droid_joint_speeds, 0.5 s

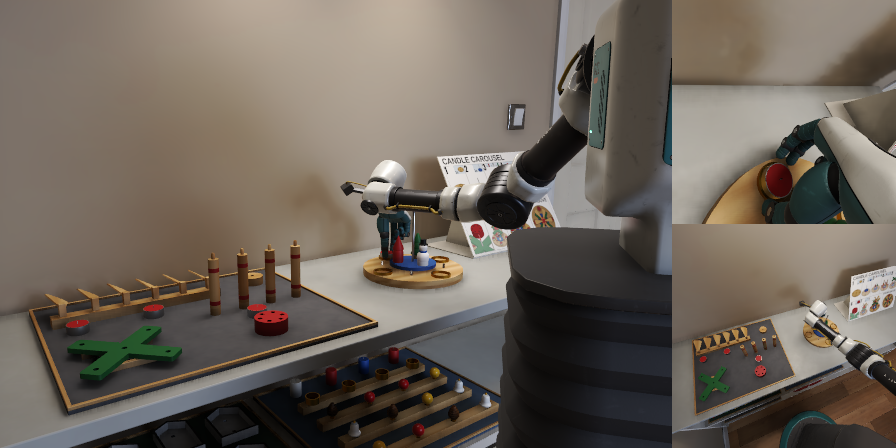R joints 26 41 57 1 -77 74, 424 -676 860, 0 1 -100, 1 -100 -1, 47, tips 15 16 124, 24 77 125, 6 78 125, -10 40 66, -21 40 59. Torso joints 377. Base. Camera 192 657 1205, 26 -94 -20, -96 -27 0

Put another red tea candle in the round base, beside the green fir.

[0.04, -0.01, 0.57, -0.02, -0.59, -0.04, 0.46, 0.000, -0.004, 0.000, 0.000, 0.006, 0.000, -0.001, 0.005, 0.001, 0.000, 0.000, 0.000, 0.000, 0.000, 0.000, 0.000, 0.000, 0.000, 0.000]
